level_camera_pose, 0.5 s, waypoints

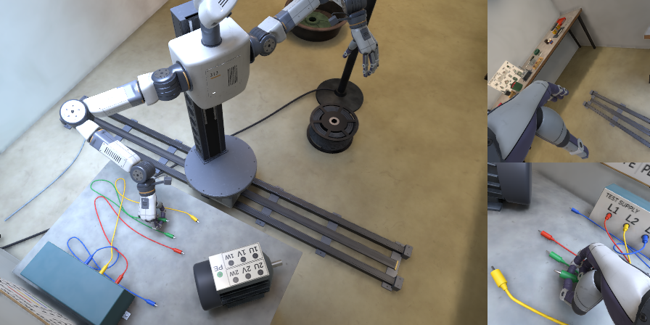R -325 1264 517, 30 95 -7, -22 0 -98, 2, tips 18 35 106, 18 58 108, 6 45 63, -10 43 56, -22 42 51. L 416 902 993, 0 100 0, -55 0 83, 96, tips 15 12 123, 21 -106 124, 4 -106 125, -13 -107 122, -28 -104 102. Base. Camera 1289, 0 85 53, 100 1 0
R419816379530595493478500402002t500500500i500500500m500500500r500500500l500500500 L604725498500600500445500583096t500500500i500500500m500500500r500500500l500500500 B500500500

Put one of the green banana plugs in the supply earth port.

R394811376520595477425500434000t501507496i502493496
